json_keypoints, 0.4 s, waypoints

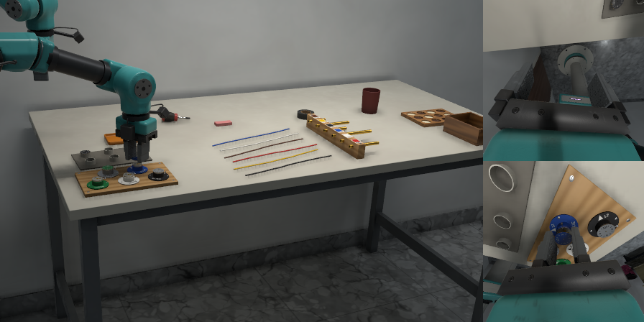R 794 46 53, 0 0 -100, 83 -56 0, 27. L 538 282 214, 0 0 -100, 0 -100 0, 94. Camera 833 -1523 674, 14 92 -38, 99 -13 4
{"right": {"points": [794.6, 46.3, 172.6, 774.7, 59.2, 52.6, 814.0, 32.7, 52.6]}, "left": {"points": [537.9, 282.2, 334.5, 537.9, 225.2, 214.5, 537.9, 339.2, 214.4]}}

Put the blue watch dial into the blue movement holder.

{"right": {"points": [794.3, 45.7, 160.3, 777.2, 56.7, 40.3, 811.1, 33.8, 40.3]}, "left": {"points": [537.7, 282.2, 334.6, 537.7, 225.1, 214.6, 537.8, 339.1, 214.5]}}
